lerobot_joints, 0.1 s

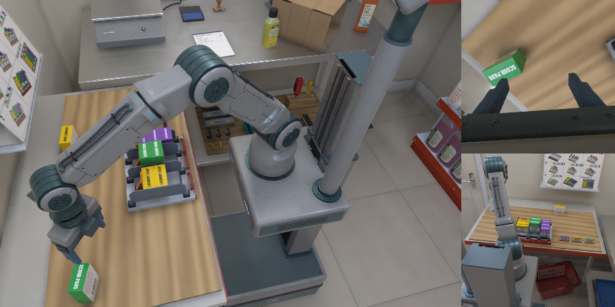R joints -25 36 -3 81 2 63 53, 597 224 158, 0 0 -100, -53 -85 0, 88. Torso joints 531. Base. Camera 379 640 918, -18 -62 -77, -97 23 4
{"j1.pos": -24.5, "j2.pos": 36.0, "j3.pos": -3.0, "j4.pos": 81.0, "j5.pos": 2.1, "j6.pos": 63.2, "j7.pos": 53.3, "grip.pos": 80, "t1.pos": 531.1, "forward.pos": 0.0, "left.pos": 0.0, "turn_left.pos": 0.0}

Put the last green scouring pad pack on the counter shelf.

{"j1.pos": -25.1, "j2.pos": 42.9, "j3.pos": 0.5, "j4.pos": 70.2, "j5.pos": -0.3, "j6.pos": 67.1, "j7.pos": 43.2, "grip.pos": 80, "t1.pos": 531.1, "forward.pos": 0.0, "left.pos": 0.1, "turn_left.pos": 0.0}
